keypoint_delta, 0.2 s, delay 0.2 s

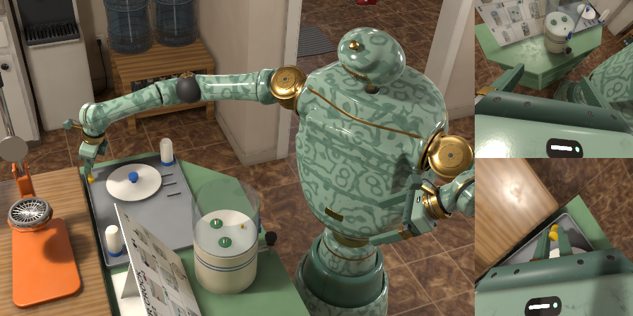R -445 1199 1366, -24 97 3, 11 0 99, 17. L 332 928 887, -71 66 25, 33 0 94, 110. Base. Camera 1266, 1 65 76, 100 -2 0

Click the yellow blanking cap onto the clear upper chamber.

R501476499501499517497499485 L500500500 B500500500
